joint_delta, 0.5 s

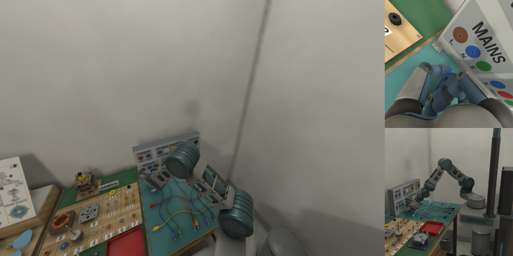R joints 44 -87 43 109 25 -9 122, 656 130 30, 70 8 -71, 11 -99 0, 7, tips 0 -17 158, -22 0 94, 0 9 158, 18 0 123. Torso joints 587. Base. Camera 22 126 761, 79 -35 -51, -41 -91 0

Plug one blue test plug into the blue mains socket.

R482513430488514584487493t500510495i498500504m500487492r507500488 B500500500
